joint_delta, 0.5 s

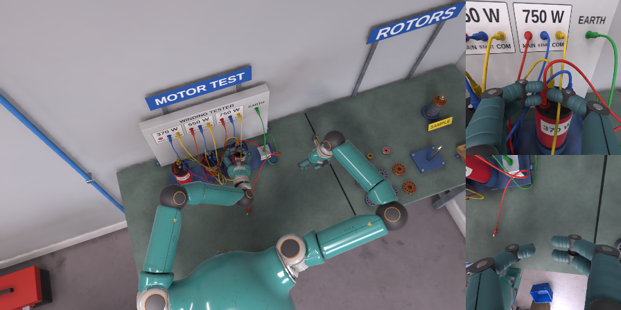R joints 103 121 -75 112 119 -81 106, 392 -439 192, 9 20 -98, 0 -98 -20, 22, tips 0 -20 130, 12 19 131, -12 19 130. L joints 135 7 -111 90 -152 86 36, 574 -185 175, 98 -15 -15, -16 -99 -6, 3, tips 0 12 131, 12 -7 131, -12 -9 132. Torso joints 395. Base. Camera -91 -37 1548, 42 -9 -90, -31 -95 -5

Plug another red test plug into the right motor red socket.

R500498500497500499499501t500499500i500501500m500500500 L485489490487493496505497t500477482i500517488m500521486 B500500500
